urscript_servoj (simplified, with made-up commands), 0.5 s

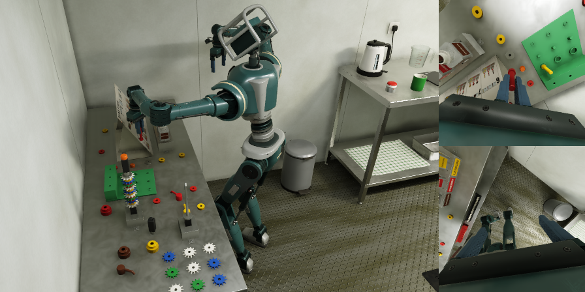R joints 129 59 -102 121 -62 98 -118, 345 -233 352, 0 0 -100, 0 -100 0, 110. L joints 103 63 -106 98 -85 85 31, 464 351 199, 0 1 -100, 4 100 1, 12. Torso joints 427. Base. Camera -648 1525 1157, 41 -72 -56, -87 -49 0
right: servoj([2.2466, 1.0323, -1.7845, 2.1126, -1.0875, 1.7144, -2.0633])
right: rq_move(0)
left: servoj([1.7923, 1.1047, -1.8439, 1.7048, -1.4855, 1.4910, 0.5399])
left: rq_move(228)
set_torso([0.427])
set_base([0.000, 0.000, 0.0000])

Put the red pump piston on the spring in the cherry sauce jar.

left: servoj([1.7985, 0.7922, -1.7714, 1.6584, -1.4148, 1.5260, 0.8025])
left: rq_move(255)
